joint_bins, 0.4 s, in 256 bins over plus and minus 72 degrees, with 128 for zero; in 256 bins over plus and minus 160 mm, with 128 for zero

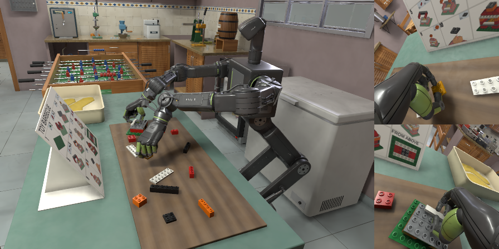R joints 85 7 -86 71 47 -78 84, 622 28 39, 6 10 -99, 97 -24 4, 2, tips 18 34 105, 18 59 108, 6 44 66, -10 42 58, -21 41 53. L joints 105 52 -113 93 61 -77 92, 571 356 48, 0 -1 -100, -71 -71 1, 8, tips 17 -31 107, 18 -62 107, 6 -45 63, -10 -43 56, -22 -42 51. Torso joints 344. Base. Camera 606 1222 581, -19 -89 -42, -98 19 4

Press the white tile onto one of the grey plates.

129 128 129 128 129 127 127 0 128 128 128 128 128 128 128 128 128 128 128 128 128 128 128 128 128 128 128 128 128 128 0 128 128 128 128 128 128 128 128 128 128 128 128 128 128 128 128 128 128 128
